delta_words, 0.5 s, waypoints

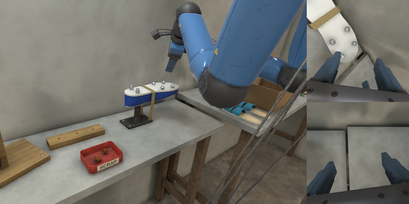R 288 238 966, -20 88 44, 68 -20 71, 94. L 86 164 805, -10 80 59, 9 -58 81, 70. Camera 431, 4 40 92, 99 -10 0

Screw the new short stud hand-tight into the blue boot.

done
